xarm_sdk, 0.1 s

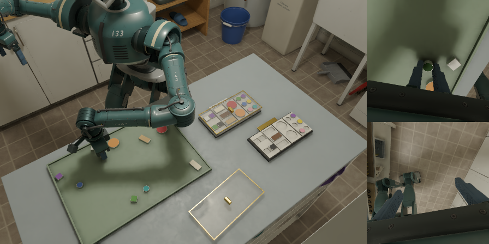R 310 -367 170, 0 0 -100, 0 -100 0, 110. L 459 172 32, 0 0 -100, -47 -88 0, 21. Base. Camera 812 702 958, -54 -28 -79, -47 88 0
right.set_servo_cartesian([310.5, -366.7, 169.9, 180.0, 0.0, 0.0])
right.set_gripper_position(850)
left.set_servo_cartesian([459.4, 172.4, 32.0, -179.8, 0.2, -27.9])
left.set_gripper_position(160)
base.move(0.0, 0.0, 0.0)

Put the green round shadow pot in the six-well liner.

right.set_servo_cartesian([310.4, -366.6, 170.0, 180.0, 0.0, 0.0])
left.set_servo_cartesian([454.2, 183.0, 55.1, -179.8, 0.2, -27.9])
left.set_gripper_position(93)
base.move(-0.1, 0.0, 0.0)
